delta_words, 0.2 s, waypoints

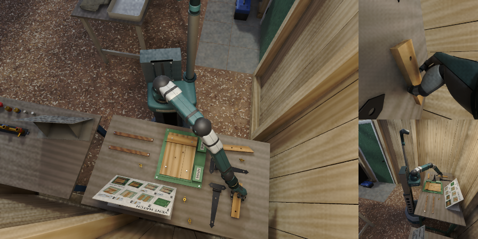R 360 1342 2, -13 80 -59, 98 0 -22, 28, tips 15 16 124, 14 75 125, 6 44 66. Base. Camera 2198, -1 92 38, 100 1 0

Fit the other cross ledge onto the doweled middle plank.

R up 8 tipaway 0 close 15t502527494i504474493m500500497 B500500500
